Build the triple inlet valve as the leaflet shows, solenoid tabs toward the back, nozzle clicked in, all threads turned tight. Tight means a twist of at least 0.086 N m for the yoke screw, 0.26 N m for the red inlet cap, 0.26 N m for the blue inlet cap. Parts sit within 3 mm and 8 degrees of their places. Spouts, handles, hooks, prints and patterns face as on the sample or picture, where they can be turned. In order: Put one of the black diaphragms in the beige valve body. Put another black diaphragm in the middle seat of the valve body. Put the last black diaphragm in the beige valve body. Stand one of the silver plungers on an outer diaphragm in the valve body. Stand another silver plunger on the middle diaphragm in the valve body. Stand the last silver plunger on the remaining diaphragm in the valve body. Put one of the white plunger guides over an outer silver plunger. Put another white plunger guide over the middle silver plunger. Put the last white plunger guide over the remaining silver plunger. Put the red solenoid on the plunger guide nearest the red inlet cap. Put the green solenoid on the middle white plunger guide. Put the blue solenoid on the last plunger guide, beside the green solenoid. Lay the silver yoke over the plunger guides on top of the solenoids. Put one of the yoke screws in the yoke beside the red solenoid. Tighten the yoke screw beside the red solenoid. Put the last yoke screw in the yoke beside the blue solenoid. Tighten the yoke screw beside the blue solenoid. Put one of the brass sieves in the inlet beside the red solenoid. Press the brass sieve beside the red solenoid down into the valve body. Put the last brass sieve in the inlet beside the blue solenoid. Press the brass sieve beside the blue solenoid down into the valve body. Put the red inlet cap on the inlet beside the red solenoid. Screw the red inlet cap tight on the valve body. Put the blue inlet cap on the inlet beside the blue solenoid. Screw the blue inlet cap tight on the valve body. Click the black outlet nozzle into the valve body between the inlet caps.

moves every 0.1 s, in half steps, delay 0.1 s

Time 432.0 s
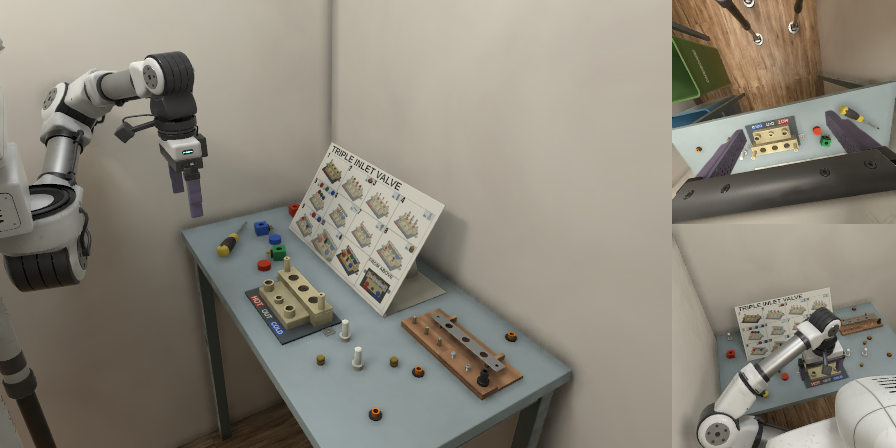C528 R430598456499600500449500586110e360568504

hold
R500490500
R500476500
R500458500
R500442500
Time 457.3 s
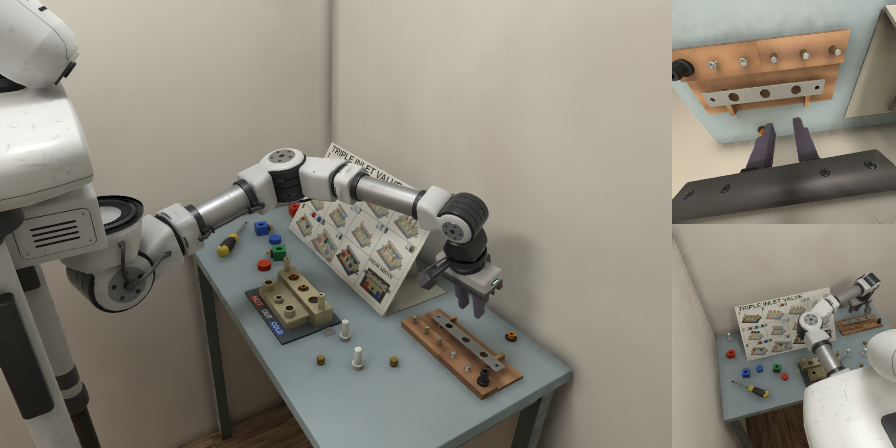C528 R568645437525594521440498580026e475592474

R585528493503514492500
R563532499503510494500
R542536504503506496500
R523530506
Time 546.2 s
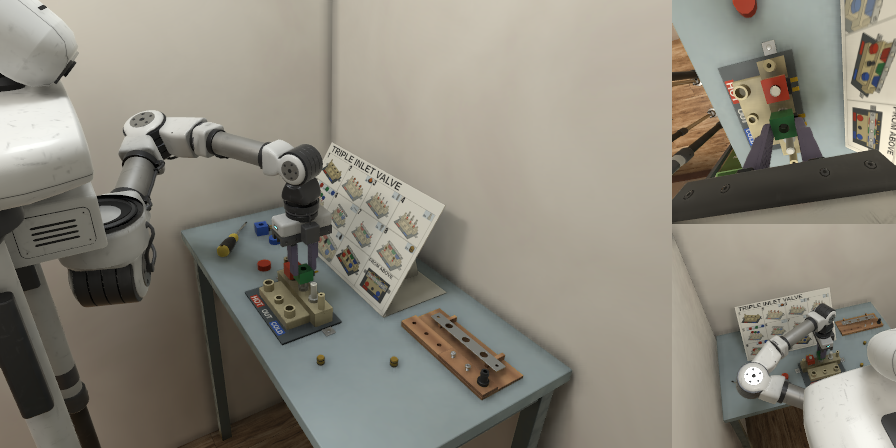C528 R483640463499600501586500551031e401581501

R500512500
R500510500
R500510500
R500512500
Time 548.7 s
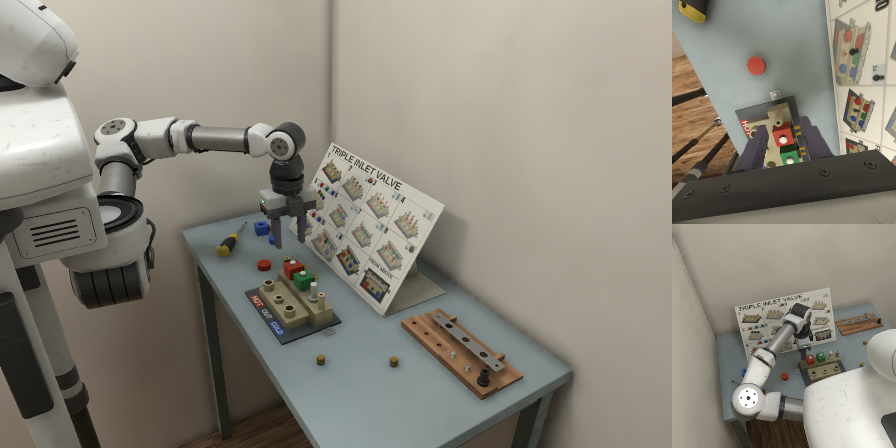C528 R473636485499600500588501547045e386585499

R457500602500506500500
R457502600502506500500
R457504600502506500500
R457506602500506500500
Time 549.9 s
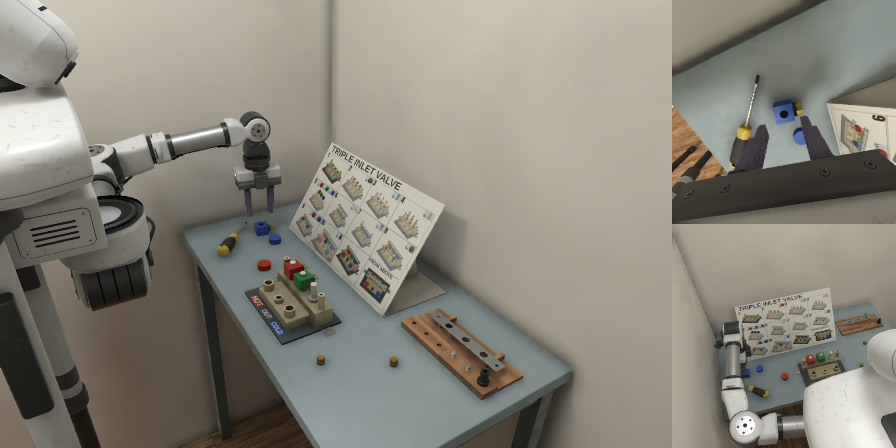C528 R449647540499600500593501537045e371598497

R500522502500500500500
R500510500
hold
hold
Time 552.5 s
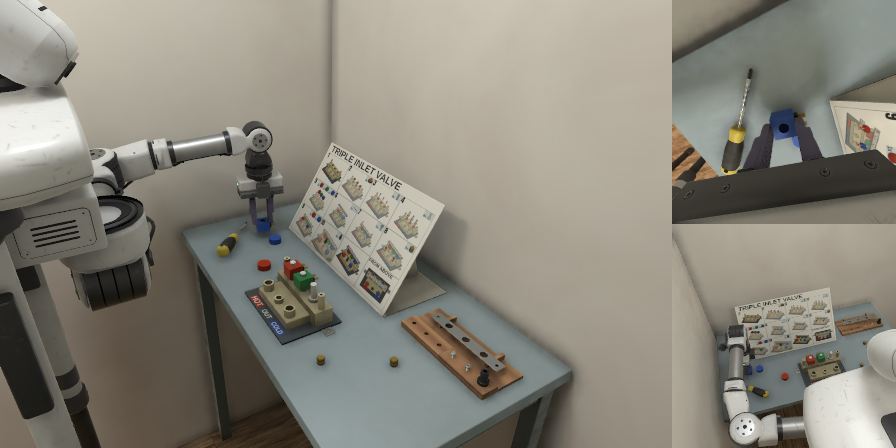C528 R451650536499600500593501536031e371600497

R541466410
R542468406498496500500
R542470404498494500500e523482506
R542472404498494500500e529480507
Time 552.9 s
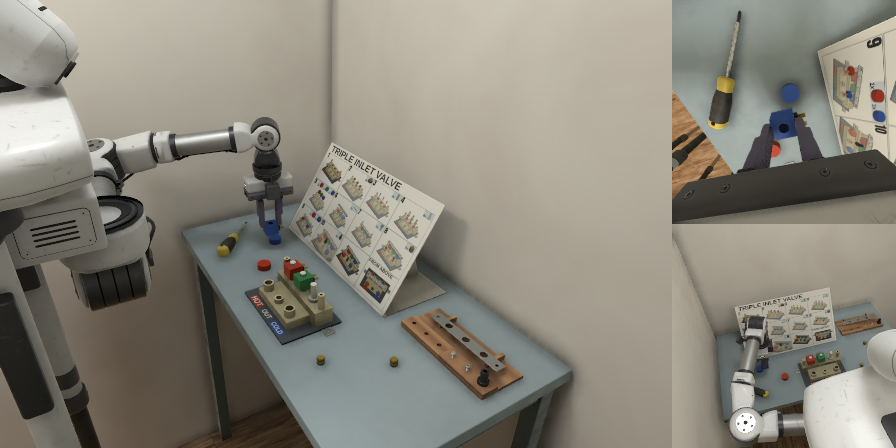C528 R461642515499600501591501540031e374593497

R542472404498494500500e533478508
R544472404
R544474404500496500500
R544476404500494500500
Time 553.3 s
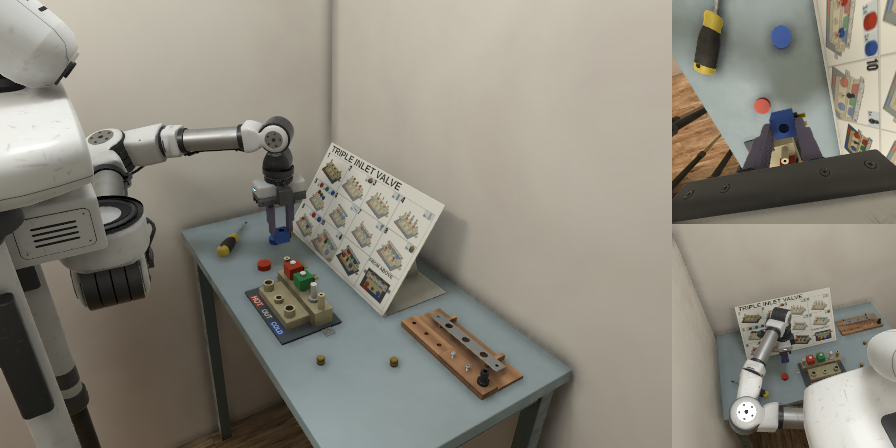C528 R469637497499600500590501543031e380589498

R542476404498494500500
R542478404498496500500e562470505
R542480404500496500500e568470504
R542482406500494500500e573470501
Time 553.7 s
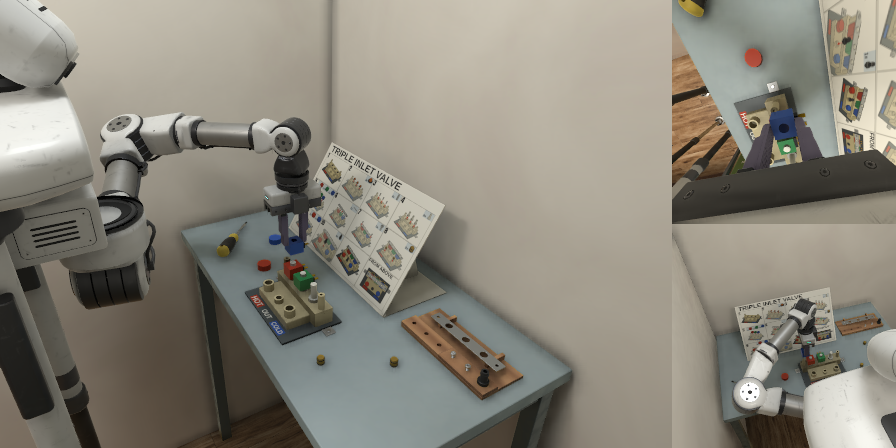C528 R478632477499600501588501547031e392582499

R540488414
R534498423498496500500
R527514442498496500500
R517524462
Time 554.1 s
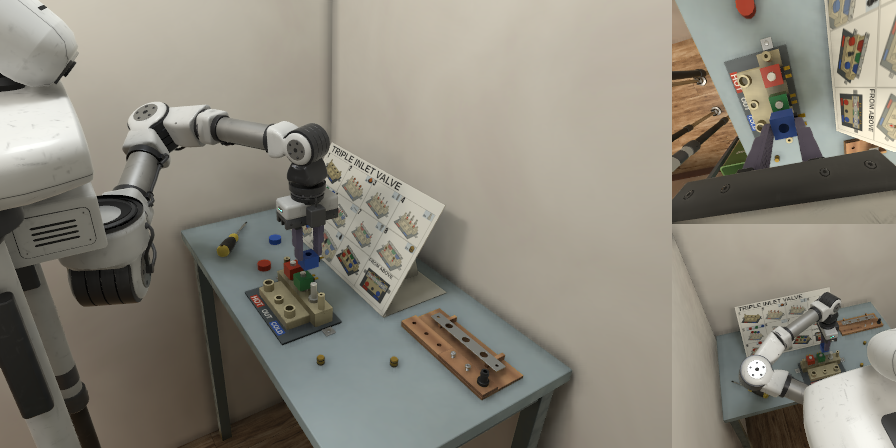C528 R486629458499600501587500550031e407576499

R508524481
R501518494
R500510500
hold
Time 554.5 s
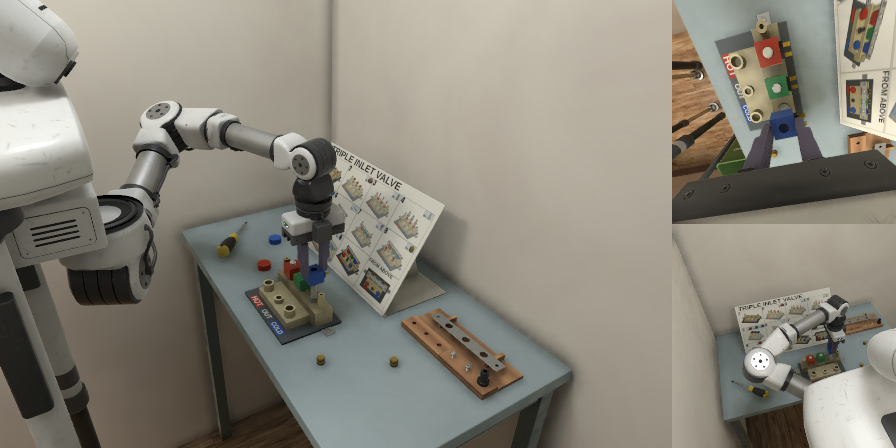C528 R489634453499600500586501551031e412576499

hold
hold
R500500502502500500500
R500502500
R500506500502500500500
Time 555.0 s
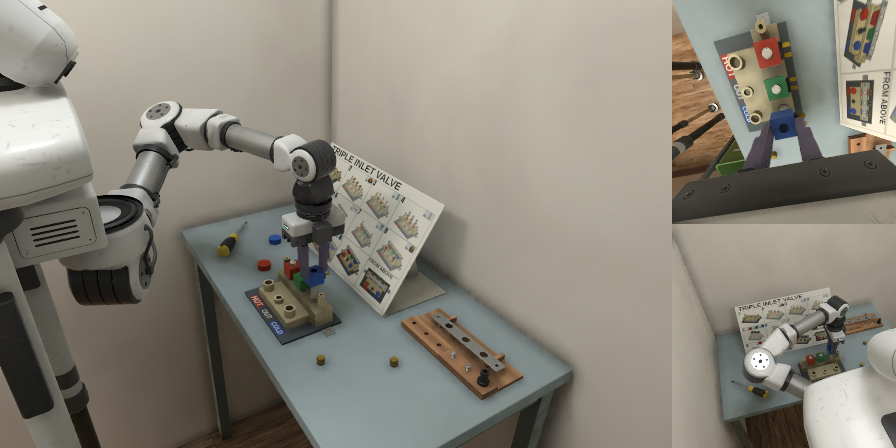C528 R489635453499600501586500551031e412576499

R500510500
R500512500
R500512500
R500510500
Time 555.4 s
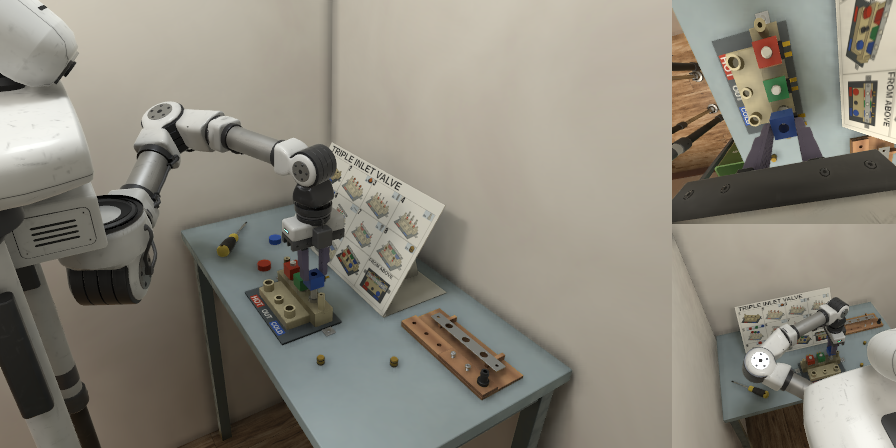C528 R489637453499600502586500551031e412576499

R500510500
R500512500
R500512500
R500512500
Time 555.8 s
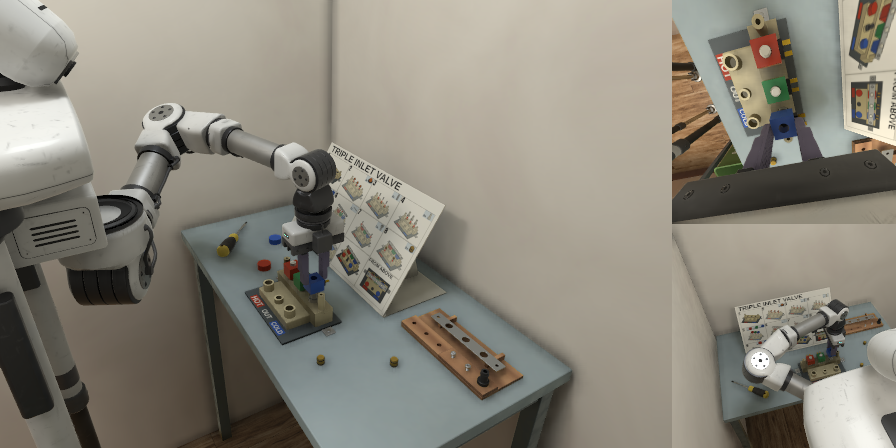C528 R489639453499600502586500551031e412577499

R500512500
R500512500
R500512500
R500512500
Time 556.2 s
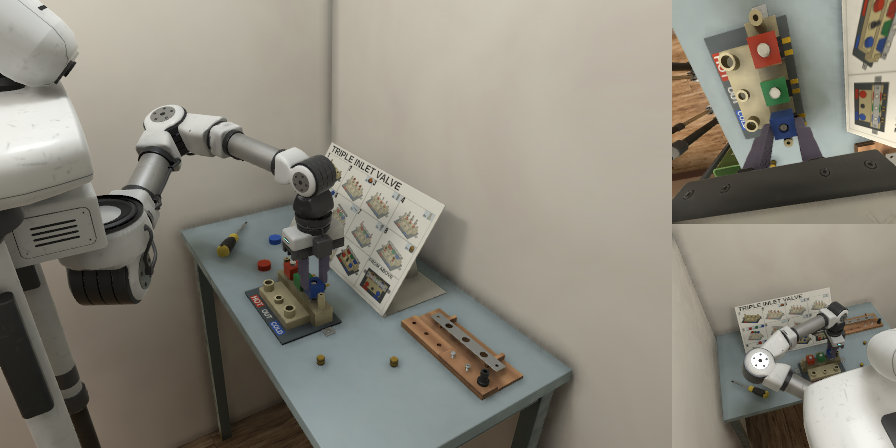C528 R489642453499600502586500551031e413578500

R500510500
R500510500
R500508500
hold
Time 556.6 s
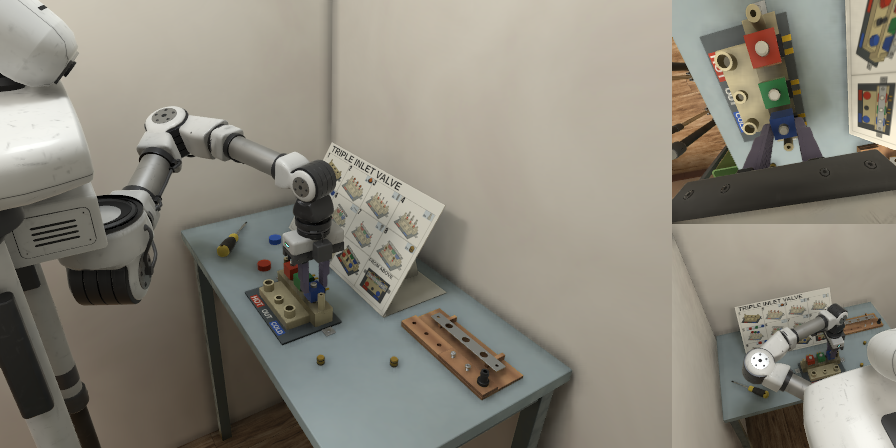C528 R489644453499600501586500551031e413578500

hold
hold
R500504500502500500510
R500502500502500500509
hold
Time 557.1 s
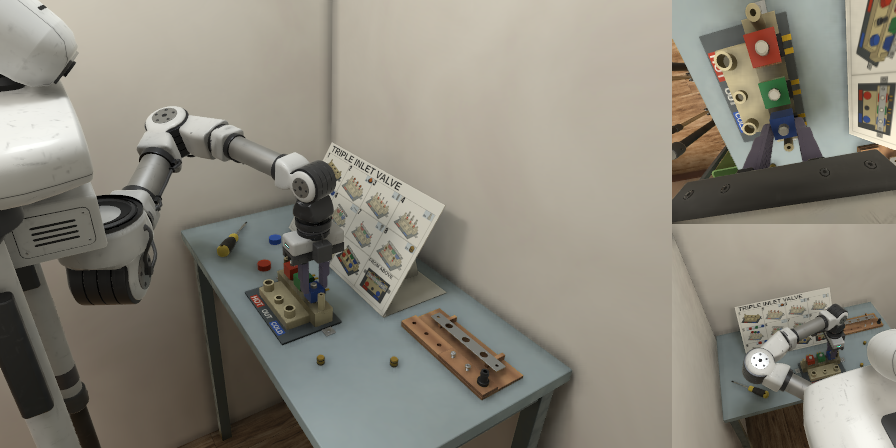C528 R489644453499600502586500551035e413578500

hold
hold
R500500500
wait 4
R500490500
R506478499
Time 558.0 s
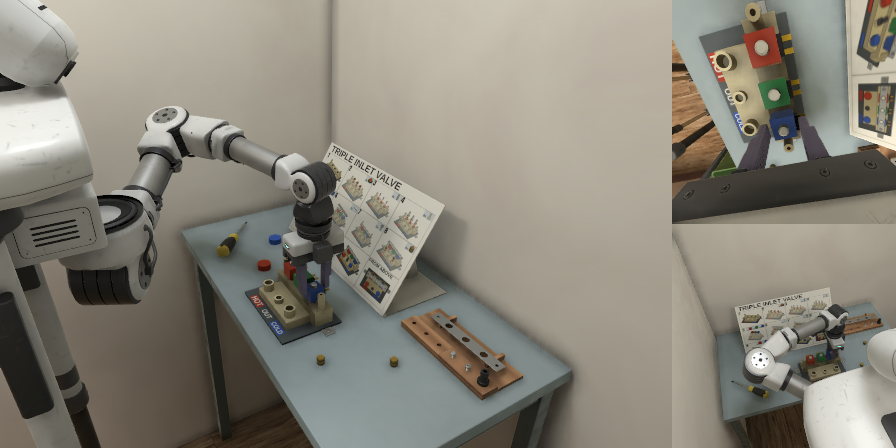C528 R489644453499600502586500551040e413578500

R528470491e529494495
R552470481
R578476474498500500500
R597484469
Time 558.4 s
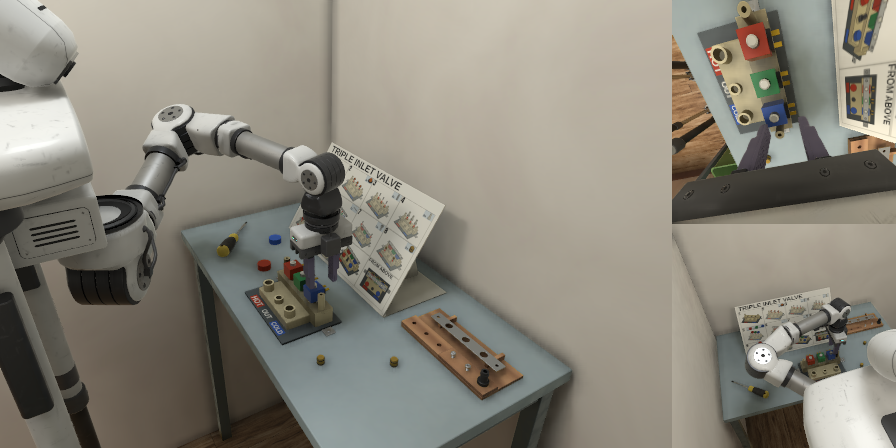C528 R494639451499600502586500551040e419577499

R606492465
R608498463
R608500463
R608502465
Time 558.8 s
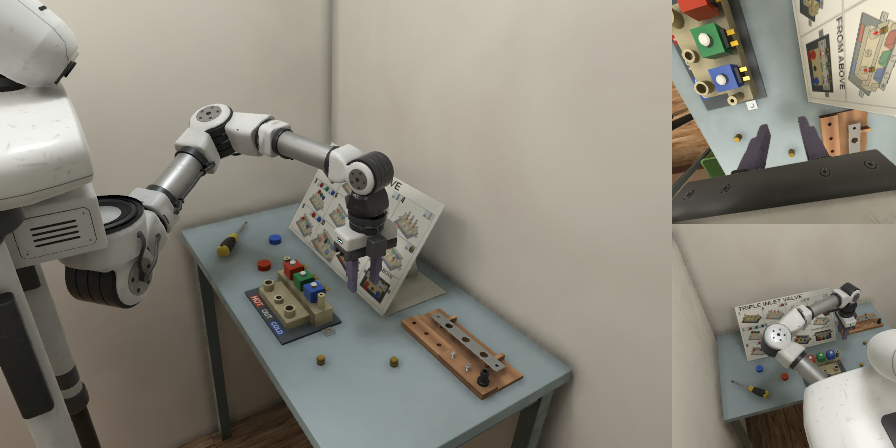C528 R519637444499600501586501551040e446576490

R608504465498500498500e596522453
R608508465
R608516465
R606522467
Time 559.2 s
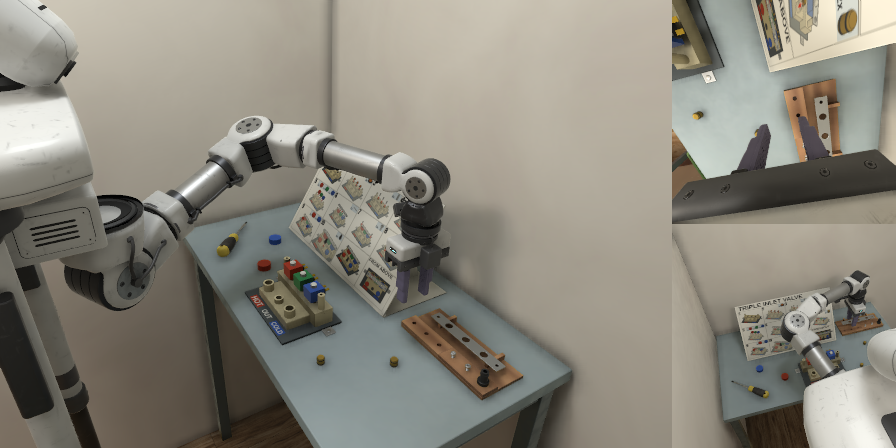C528 R539637437499600501586501551040e462579482

R593536470
R576546475
R550552485
R526552493
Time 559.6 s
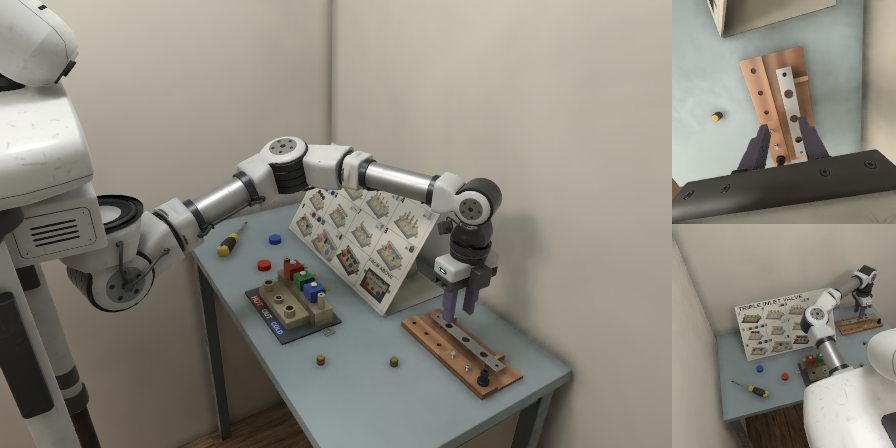C528 R558644431499600501586501551040e478585469

R510540500
R504526501498500500500
hold
R500504502
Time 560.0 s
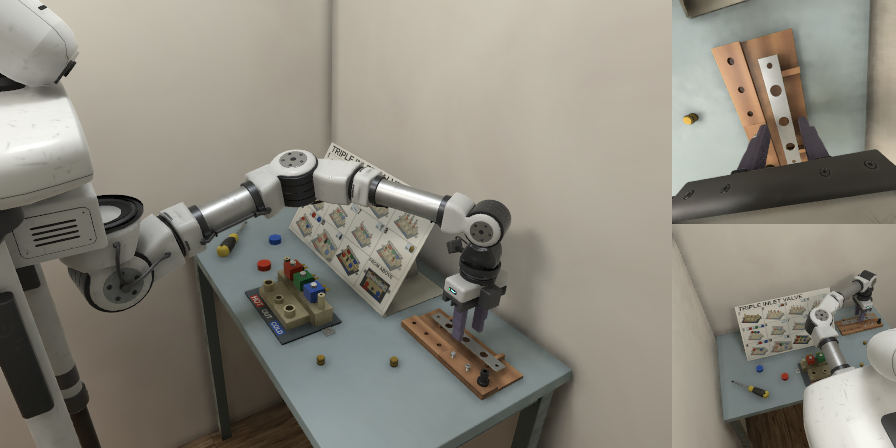C528 R562652429499600500586501551040e481590467

hold
hold
hold
R498510500
R498518500502500498500
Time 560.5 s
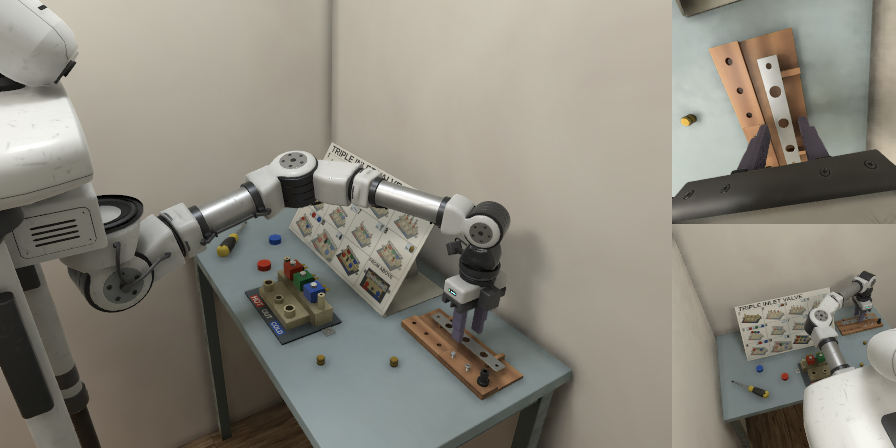C528 R562653430499600500586501551040e480590467

R500518500
R500512498
R500506498
hold
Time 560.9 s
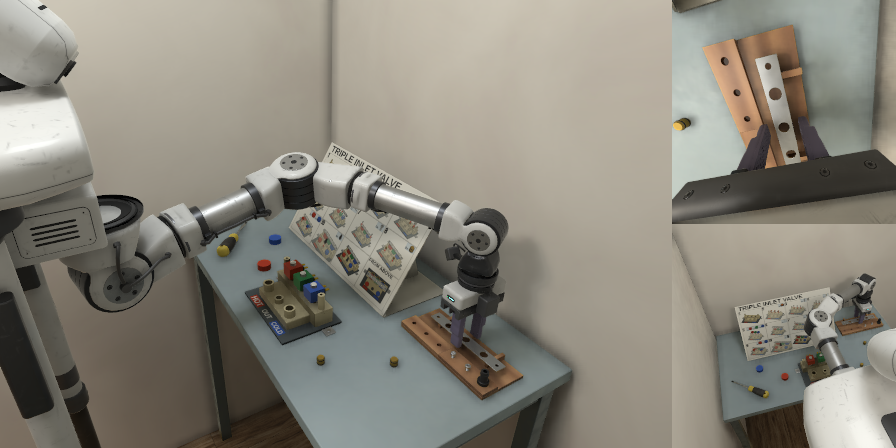C528 R562656430500600501586500551040e480592468

hold
R500500500500500500480
hold
hold
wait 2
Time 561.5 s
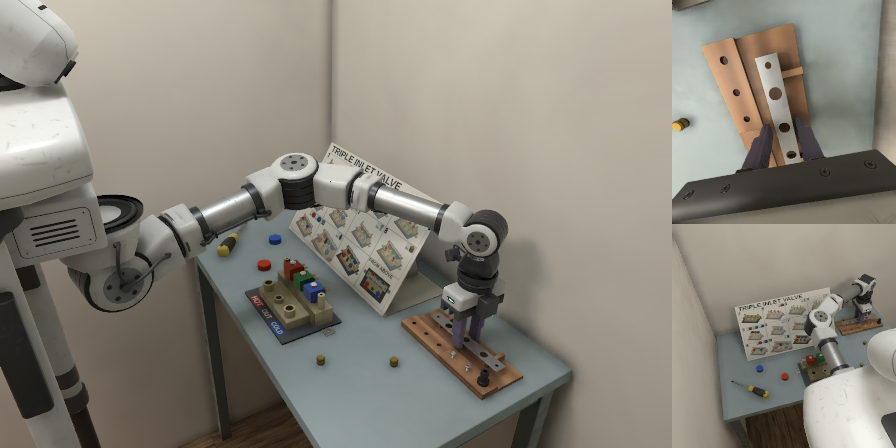C528 R562657430500600501586500551026e480592468

R500500500500500500493
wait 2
R500490500500500500504
R500476500
R498452502
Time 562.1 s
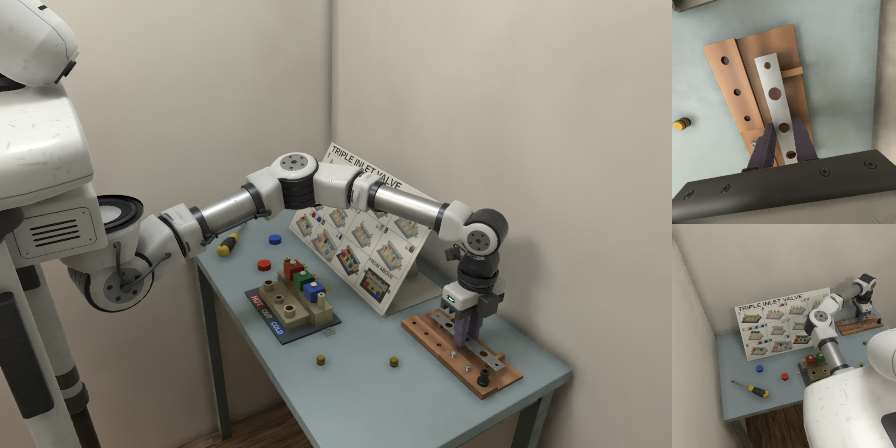C528 R562655429500600501586500551024e480591468

R495432503
R484414507
R472406511
R452410520
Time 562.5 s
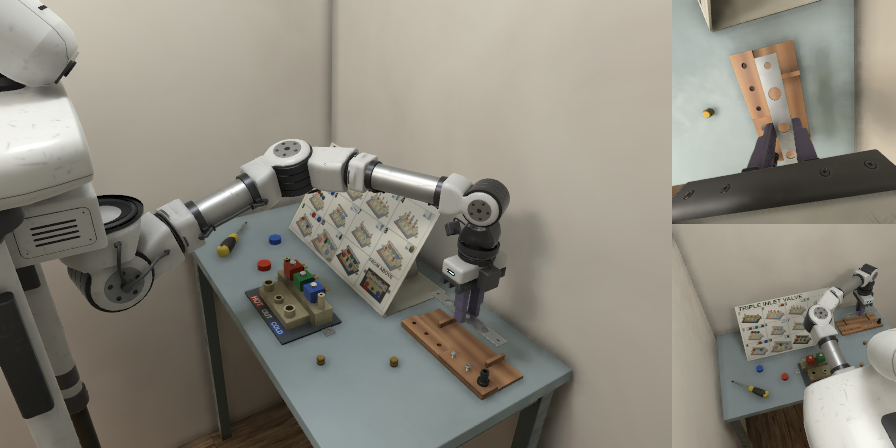C528 R559640430500600501586499551024e478585468

R436422529
R420442536
R412456539e425474555
R405470542
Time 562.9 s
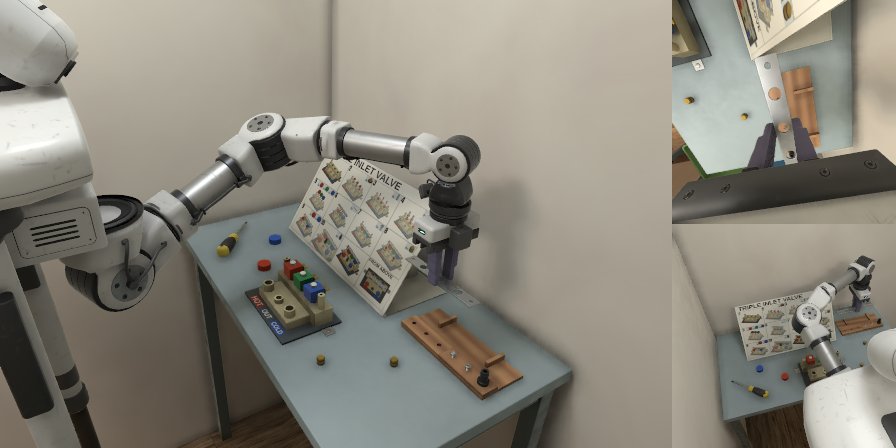C528 R545625437500600501586499551024e467575475

R403480541
R401488543
R401492543
R400498545
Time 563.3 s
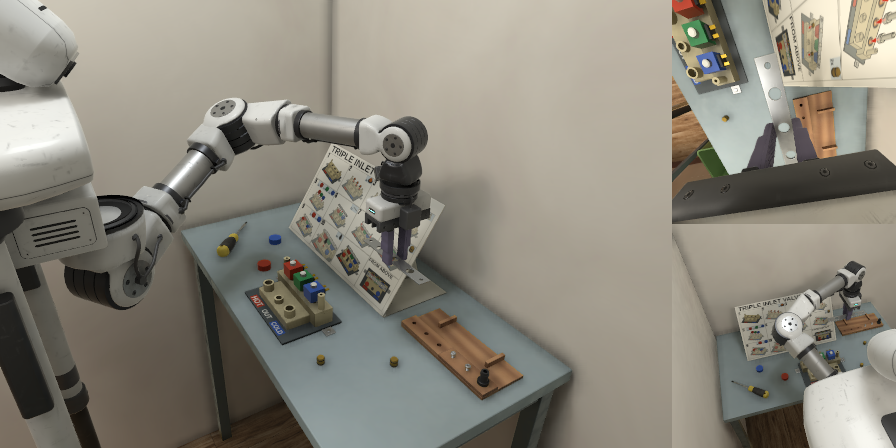C528 R524621445500600501586499551024e448571487

R400504545e401508539
R401508543
R403514543
R405524544
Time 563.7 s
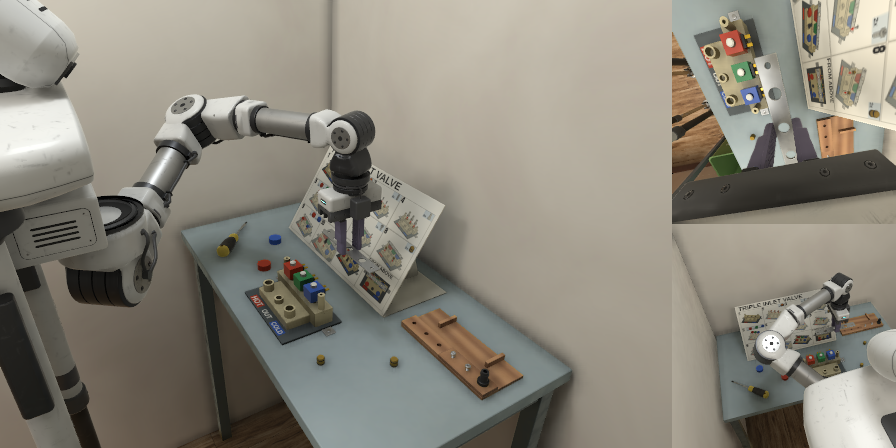C528 R503622454500600501586499551024e427571495

R409534540
R425546533500498502500
R445556524e441538514
R467556514500500502500
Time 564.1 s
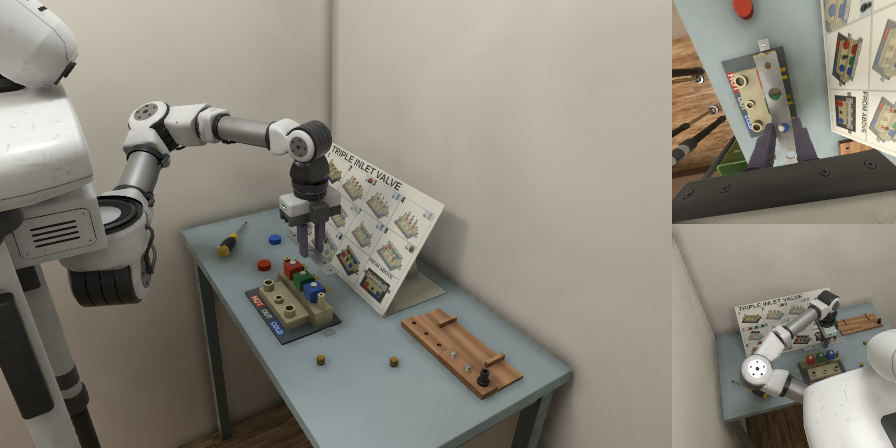C528 R485632463500600501586500552024e403578500

R485550505
R496536501
R500522500
hold
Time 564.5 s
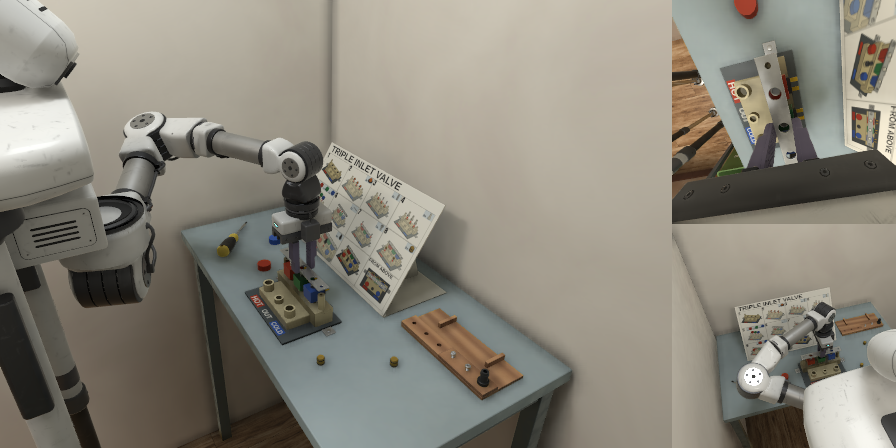C528 R483639463499600501586501551024e401582501

R500502500
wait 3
R500502500
R498504500
R498506500
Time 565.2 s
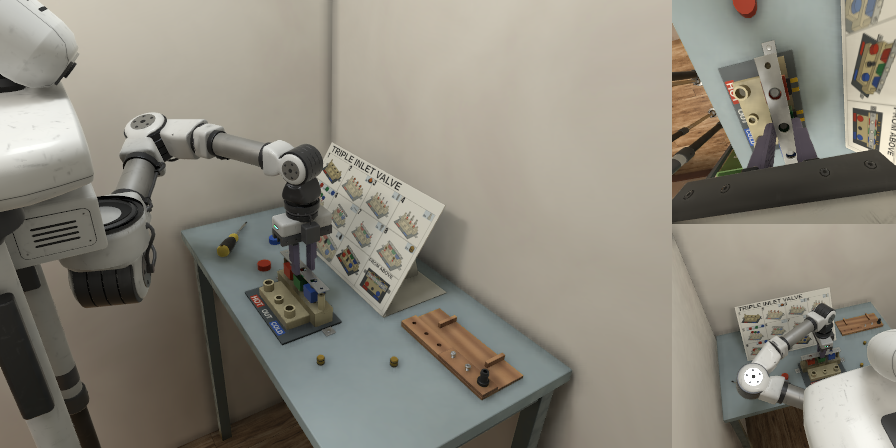C528 R483640463499600501586500551024e401582501

R500506500
R500506500
R500506500
R500506500
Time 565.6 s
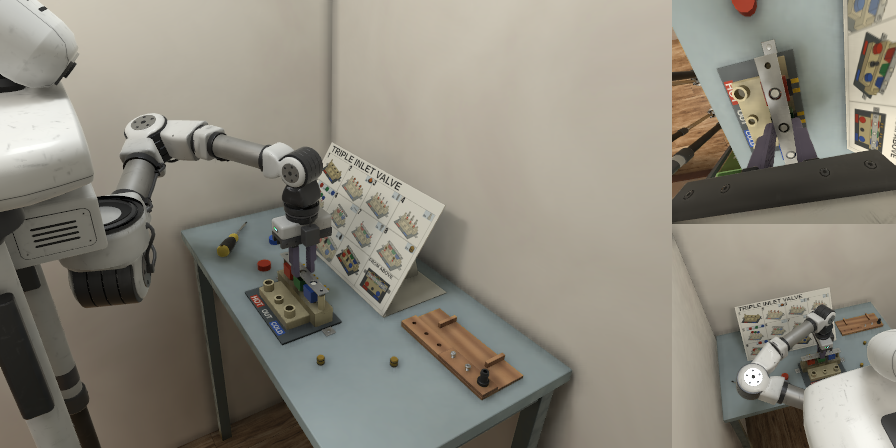C528 R483642463499600501586500551024e401583501

R500506500
hold
hold
hold
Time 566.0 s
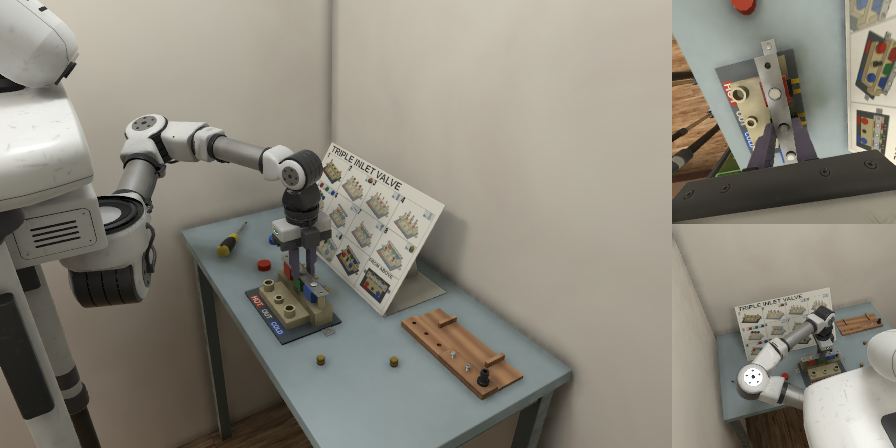C528 R483643463499600501586500551024e401583501

R500498500498500500510
R500500500498500500508
R500500500500500500500
hold
hold
